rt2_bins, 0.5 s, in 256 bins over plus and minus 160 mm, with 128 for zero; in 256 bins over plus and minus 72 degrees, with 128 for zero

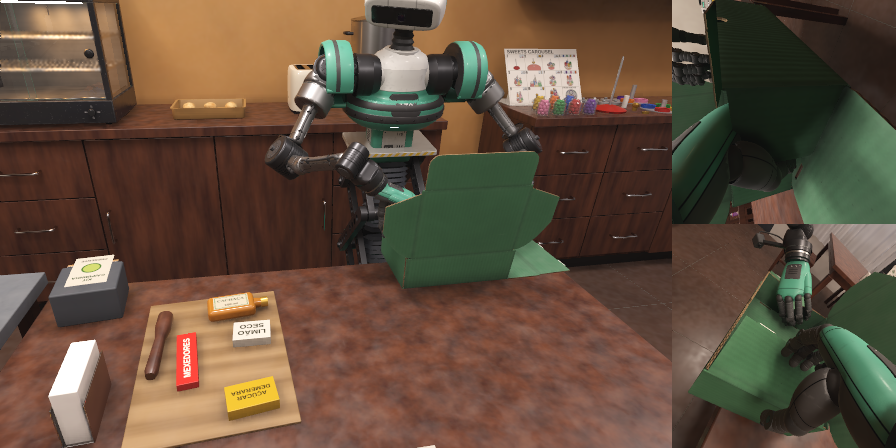R 494 -118 861, 0 13 -99, 4 99 13, 66, tips 15 7 125, 21 92 125, 4 85 125, -13 87 122, -28 89 109. L 523 113 776, 67 -3 -74, 5 100 0, 0, tips 16 -42 123, 21 -55 126, 4 -52 125, -13 -50 122, -29 -50 109. Base. Camera 1396 -453 1331, -88 17 -44, 18 98 2

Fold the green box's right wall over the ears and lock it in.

0 130 130 121 128 126 129 64 128 130 128 128 124 128 128 128 127 128 127 128 128 128 128 128 128 128 128 128 128 255 128 128 128 128 128 128 128 128 128 128 128 128 130 129 128 128 128 128
